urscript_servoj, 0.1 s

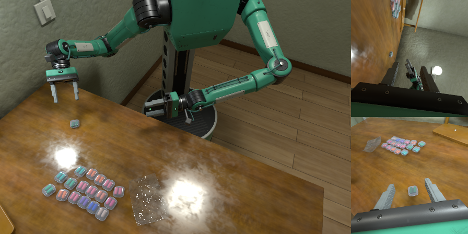R joints -38 23 76 123 -99 73 -29, 269 -654 126, 83 -7 -56, -9 -100 -1, 69. L joints 72 -2 -104 89 79 12 -96, 420 -353 123, -7 -100 -2, 1 -2 100, 50. Torso joints 547. Camera 1012 -509 836, -57 27 -78, 35 93 7
servoj([-0.6589, 0.4048, 1.3251, 2.1504, -1.7292, 1.2703, -0.5140]) # right
rq_move(96) # right
servoj([1.2591, -0.0382, -1.8195, 1.5512, 1.3723, 0.2107, -1.6778]) # left
rq_move(138) # left
set_torso([0.547])

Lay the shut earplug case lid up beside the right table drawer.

servoj([-0.6655, 0.4140, 1.3446, 2.1569, -1.7144, 1.2807, -0.5016]) # right
